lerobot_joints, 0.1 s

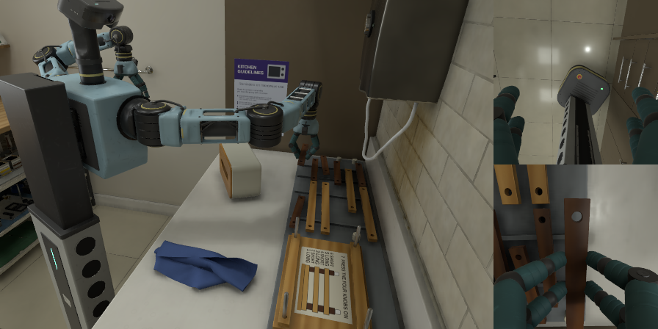R joints 90 57 -84 69 -92 96 77, 548 -413 90, 0 0 -100, -43 91 0, 16, tips 19 -15 130, 19 17 130, -19 16 131, -19 -16 130. L joints 128 75 -96 130 -61 107 -3, 322 261 221, 0 0 -100, 48 -88 0, 112, tips 19 66 131, 19 -66 131, -19 -66 131, -19 66 131. Torso joints 693. Base. Camera -402 -896 563, 71 55 -45, 62 -79 2
{"right_j1.pos": 89.9, "right_j2.pos": 56.6, "right_j3.pos": -84.0, "right_j4.pos": 69.0, "right_j5.pos": -92.3, "right_j6.pos": 95.6, "right_j7.pos": 77.1, "right_grip.pos": 14, "right_thumb_x.pos": 18.8, "right_thumb_y.pos": -15.3, "right_thumb_z.pos": 129.7, "right_index_x.pos": 18.6, "right_index_y.pos": 16.5, "right_index_z.pos": 130.3, "right_middle_x.pos": -18.6, "right_middle_y.pos": 15.6, "right_middle_z.pos": 130.9, "right_ring_x.pos": -18.6, "right_ring_y.pos": -16.2, "right_ring_z.pos": 130.5, "left_j1.pos": 128.2, "left_j2.pos": 74.7, "left_j3.pos": -95.6, "left_j4.pos": 129.6, "left_j5.pos": -61.5, "left_j6.pos": 107.1, "left_j7.pos": -2.6, "left_grip.pos": 100, "left_thumb_x.pos": 18.5, "left_thumb_y.pos": 66.1, "left_thumb_z.pos": 131.0, "left_index_x.pos": 18.6, "left_index_y.pos": -66.1, "left_index_z.pos": 131.1, "left_middle_x.pos": -18.6, "left_middle_y.pos": -66.1, "left_middle_z.pos": 131.1, "left_ring_x.pos": -18.6, "left_ring_y.pos": 66.1, "left_ring_z.pos": 131.0, "t1.pos": 692.9, "forward.pos": 0.0, "left.pos": 0.0, "turn_left.pos": 0.0}

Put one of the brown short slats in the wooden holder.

{"right_j1.pos": 92.0, "right_j2.pos": 62.9, "right_j3.pos": -82.7, "right_j4.pos": 75.2, "right_j5.pos": -91.5, "right_j6.pos": 99.1, "right_j7.pos": 84.1, "right_grip.pos": 1, "right_thumb_x.pos": 18.8, "right_thumb_y.pos": 1.1, "right_thumb_z.pos": 122.2, "right_index_x.pos": 18.6, "right_index_y.pos": -10.5, "right_index_z.pos": 116.3, "right_middle_x.pos": -18.6, "right_middle_y.pos": -13.4, "right_middle_z.pos": 114.9, "right_ring_x.pos": -18.6, "right_ring_y.pos": 11.2, "right_ring_z.pos": 116.0, "left_j1.pos": 128.2, "left_j2.pos": 74.7, "left_j3.pos": -95.6, "left_j4.pos": 129.6, "left_j5.pos": -61.4, "left_j6.pos": 107.1, "left_j7.pos": -2.6, "left_grip.pos": 100, "left_thumb_x.pos": 18.5, "left_thumb_y.pos": 66.1, "left_thumb_z.pos": 131.0, "left_index_x.pos": 18.6, "left_index_y.pos": -66.1, "left_index_z.pos": 131.1, "left_middle_x.pos": -18.6, "left_middle_y.pos": -66.1, "left_middle_z.pos": 131.1, "left_ring_x.pos": -18.6, "left_ring_y.pos": 66.1, "left_ring_z.pos": 131.0, "t1.pos": 692.8, "forward.pos": 0.0, "left.pos": 0.0, "turn_left.pos": 0.0}
